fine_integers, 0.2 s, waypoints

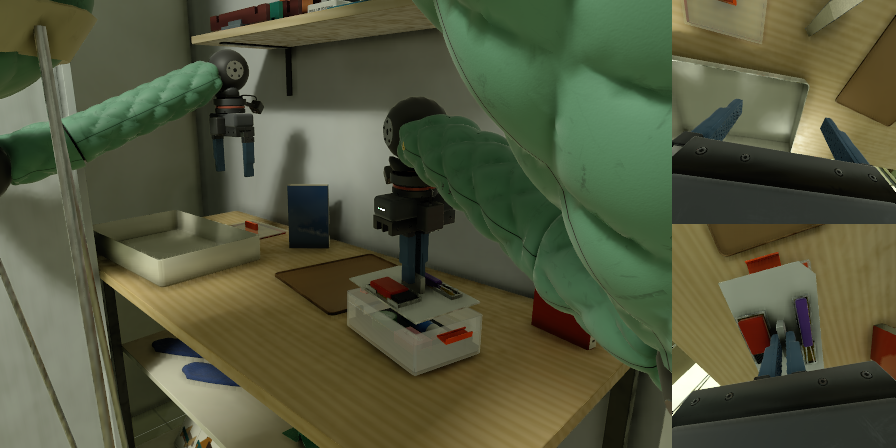R 597 -23 845, 5 2 -100, 97 -23 4, 8. L 623 509 945, 0 0 -100, 0 -100 0, 110. Camera 54 -447 1097, 65 71 -25, 74 -68 -1
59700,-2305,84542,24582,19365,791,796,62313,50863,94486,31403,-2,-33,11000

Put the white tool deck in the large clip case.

59751,-2307,83712,24523,19324,836,0,62312,50880,94476,31412,1,-19,11000
